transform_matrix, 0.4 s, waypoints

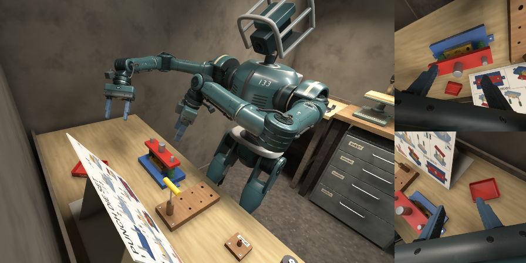R 579 -256 212, 41 48 -78, 76 -65 0, 58. L 421 -70 192, 29 -19 -94, 57 82 1, 80. Base. Camera 832 463 594, -60 -62 -50, -76 64 11
right matrix: 0.507 0.757 0.412 0.579 0.587 -0.653 0.478 -0.256 0.631 -0.001 -0.776 0.212; gripper: 0.058
left matrix: -0.768 0.573 0.285 0.421 0.542 0.820 -0.185 -0.070 -0.340 0.012 -0.940 0.192; gripper: 0.080
base: 0.000 0.000 0.000

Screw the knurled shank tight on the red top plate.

right matrix: 0.507 0.757 0.412 0.580 0.588 -0.653 0.477 -0.256 0.631 0.000 -0.776 0.212
left matrix: -0.732 0.574 0.367 0.403 0.520 0.819 -0.244 -0.060 -0.441 0.012 -0.898 0.194
